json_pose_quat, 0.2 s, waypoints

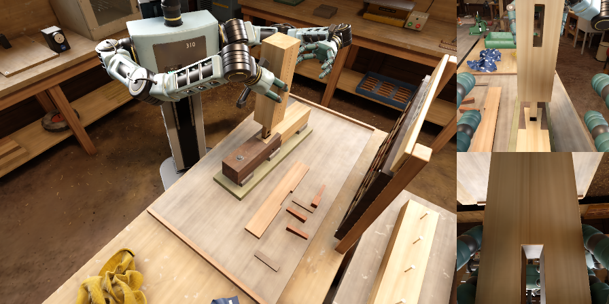R 459 191 354, -31 66 -68, -91 -42 0, 68, tips 19 -42 130, 19 42 131, -19 42 131, -19 -42 131. L 379 387 349, 40 -91 -13, -91 -41 3, 95, tips 19 56 131, 19 -55 131, -19 -55 131, -19 55 131. Base. Camera 1024 -178 807, -62 25 -75, 38 93 0
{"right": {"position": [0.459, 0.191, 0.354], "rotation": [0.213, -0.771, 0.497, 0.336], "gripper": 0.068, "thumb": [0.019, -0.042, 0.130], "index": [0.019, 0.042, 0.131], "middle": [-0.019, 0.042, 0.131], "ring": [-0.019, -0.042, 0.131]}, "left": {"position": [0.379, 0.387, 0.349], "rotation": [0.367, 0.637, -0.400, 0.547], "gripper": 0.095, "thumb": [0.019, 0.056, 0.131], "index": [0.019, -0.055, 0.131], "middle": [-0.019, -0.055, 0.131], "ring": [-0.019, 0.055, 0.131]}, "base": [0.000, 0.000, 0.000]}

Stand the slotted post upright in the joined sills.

{"right": {"position": [0.458, 0.190, 0.352], "rotation": [0.218, -0.769, 0.495, 0.342], "gripper": 0.053, "thumb": [0.019, -0.012, 0.125], "index": [0.019, -0.003, 0.118], "middle": [-0.019, -0.003, 0.118], "ring": [-0.019, 0.002, 0.119]}, "left": {"position": [0.379, 0.387, 0.350], "gripper": 0.096, "index": [0.019, -0.056, 0.131], "middle": [-0.019, -0.056, 0.131], "ring": [-0.019, 0.056, 0.131]}}
